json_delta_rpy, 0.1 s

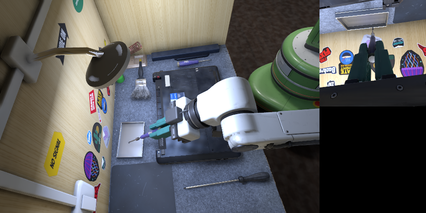R 952 -248 856, 49 -60 -63, 74 67 -7, 13. Camera 1089 -46 1353, -34 -42 -84, -65 75 -11

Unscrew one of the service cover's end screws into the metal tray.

{"arm": {"position": {"x": 2.0, "y": -2.6, "z": -2.0}, "rotation": {"roll": 0.3, "pitch": -1.1, "yaw": -0.6}, "grip": 0.04}}
